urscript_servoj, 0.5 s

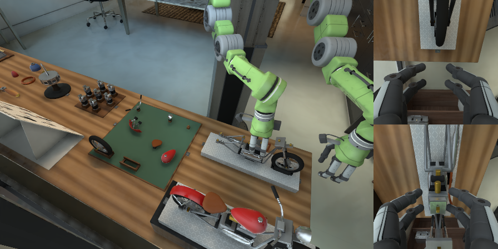R joints -13 6 54 42 150 116 0, 583 -49 118, 9 17 -98, -91 42 -1, 50, tips 18 -33 146, 18 33 147, -18 28 145, -18 -33 147. L joints -4 56 -6 47 41 -120 20, 680 153 132, 0 0 -100, -91 42 0, 39, tips 19 27 147, 18 -28 146, -18 -27 147, -18 27 146. Torso joints 781. Base. Camera 989 -327 689, -66 1 -75, -1 100 2
servoj([-0.2193, 0.1047, 0.9376, 0.7381, 2.6179, 2.0184, 0.0032]) # right
rq_move(153) # right
set_thumb([0.018, -0.033, 0.146]) # right
set_index([0.018, 0.033, 0.147]) # right
set_middle([-0.018, 0.028, 0.145]) # right
set_ring([-0.018, -0.033, 0.147]) # right
servoj([-0.0723, 0.9745, -0.1032, 0.8231, 0.7130, -2.0896, 0.3452]) # left
rq_move(177) # left
set_thumb([0.019, 0.027, 0.147]) # left
set_index([0.018, -0.028, 0.146]) # left
set_middle([-0.018, -0.027, 0.147]) # left
set_ring([-0.018, 0.027, 0.146]) # left
set_torso([0.781])
set_base([0.000, 0.000, 0.0000])

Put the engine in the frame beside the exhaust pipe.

servoj([-0.2259, 0.0996, 0.9369, 0.7395, 2.6156, 2.0180, 0.0075]) # right
rq_move(128) # right
set_thumb([0.018, -0.040, 0.147]) # right
set_index([0.018, 0.040, 0.147]) # right
set_middle([-0.018, 0.062, 0.145]) # right
set_ring([-0.018, -0.040, 0.147]) # right
servoj([-0.0711, 0.9704, -0.1009, 0.8288, 0.7165, -2.0947, 0.3470]) # left
set_index([0.018, -0.027, 0.147]) # left
set_middle([-0.018, -0.027, 0.146]) # left
set_base([0.000, 0.000, 0.0002])
